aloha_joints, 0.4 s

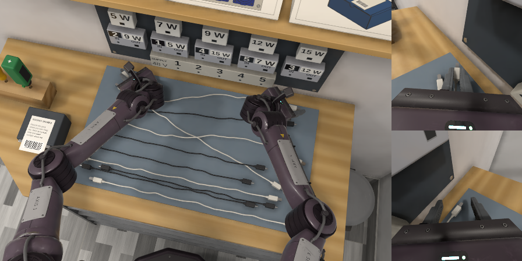R joints 59 19 -69 52 -20 -76 -66, 736 -272 62, 51 -64 -57, -78 -63 0, 62. L joints 57 22 -70 54 -16 -74 -69, 728 289 42, 52 63 -57, 77 -64 0, 13. Torso joints 720. Base. Camera 149 -69 1202, 35 7 -93, 21 -98 0
[0.993, 0.383, -1.216, 0.939, -0.276, -1.291, -1.196, 0.12, 1.037, 0.334, -1.202, 0.903, -0.348, -1.324, -1.147, 0.56, 0.720, 0.000, 0.000, 0.000]

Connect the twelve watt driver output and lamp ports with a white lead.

[0.992, 0.382, -1.217, 0.938, -0.275, -1.292, -1.195, 0.00, 1.038, 0.324, -1.212, 0.881, -0.341, -1.312, -1.147, 0.39, 0.720, 0.000, 0.000, 0.000]
